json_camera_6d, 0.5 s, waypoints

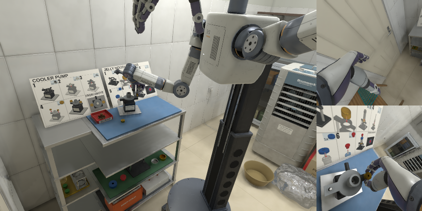R -149 -75 1275, -6 88 46, 42 -40 81, 18, tips 14 31 124, 24 65 125, 6 63 124, -10 43 56, -22 42 51. L 23 -148 348, -6 88 47, 97 -5 22, 96, tips 15 12 123, 21 -106 124, 4 -106 125, -13 -107 122, -28 -104 102. Camera 676, 6 -88 -47
{"right": {"position": [-0.149, -0.075, 1.275], "rotation": [-0.906, -0.241, 0.348, 0.420, -0.401, 0.814], "gripper": 0.018, "thumb": [0.014, 0.031, 0.124], "index": [0.024, 0.065, 0.125], "middle": [0.006, 0.063, 0.124], "ring": [-0.010, 0.043, 0.056], "little": [-0.022, 0.042, 0.051]}, "left": {"position": [0.023, -0.148, 0.348], "rotation": [-0.218, -0.468, 0.857, 0.974, -0.050, 0.220], "gripper": 0.096, "thumb": [0.015, 0.012, 0.123], "index": [0.021, -0.106, 0.124], "middle": [0.004, -0.106, 0.125], "ring": [-0.013, -0.107, 0.122], "little": [-0.028, -0.104, 0.102]}}

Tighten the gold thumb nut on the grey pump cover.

{"right": {"position": [-0.149, -0.077, 1.277], "rotation": [-0.928, 0.127, -0.350, -0.368, -0.454, 0.812], "gripper": 0.024, "thumb": [0.013, 0.028, 0.124], "index": [0.024, 0.068, 0.125], "middle": [0.006, 0.066, 0.124], "ring": [-0.010, 0.042, 0.056], "little": [-0.022, 0.041, 0.052]}, "left": {"position": [0.023, -0.149, 0.348], "rotation": [-0.218, -0.467, 0.857, 0.974, -0.051, 0.221], "gripper": 0.096, "thumb": [0.015, 0.012, 0.123], "index": [0.021, -0.106, 0.124], "middle": [0.004, -0.106, 0.125], "ring": [-0.013, -0.107, 0.122], "little": [-0.028, -0.104, 0.102]}}
